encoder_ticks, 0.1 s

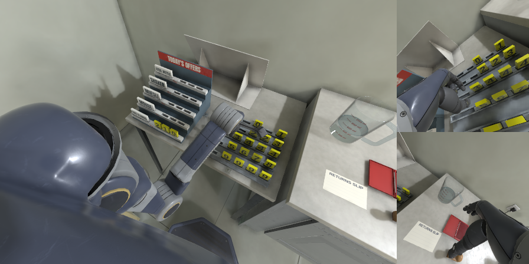R joints 60 69 -48 98 56 -97 17, 516 -339 1119, 0 0 -100, 100 0 0, 96, tips 15 -12 123, 21 106 124, 4 106 125, -13 107 122, -28 104 102. L joints -18 15 3 106 -14 -85 17, 494 124 913, 2 1 -100, -99 -10 -2, 11, tips 15 -28 125, 16 -65 125, 6 -43 73, -10 -40 66, -21 -39 60. Torso joints 620. Base. Head 32 56. Camera 94 37 1470, 48 30 -83, 53 -85 0
2726,2834,1501,3168,2684,944,2241,96,15,-12,123,21,106,124,4,106,125,-13,107,122,-28,104,102,1838,2218,2084,3257,1892,1085,2247,11,15,-28,125,16,-65,125,6,-43,73,-10,-40,66,-21,-39,60,620,0,0,2048,2413,2680

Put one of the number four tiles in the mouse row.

2726,2834,1501,3168,2684,944,2240,96,15,-12,123,21,106,124,4,106,125,-13,107,122,-28,104,102,1793,2270,2054,3172,1859,1104,2319,10,15,-29,125,16,-65,125,6,-43,74,-10,-40,66,-22,-39,60,620,0,0,2048,2412,2680
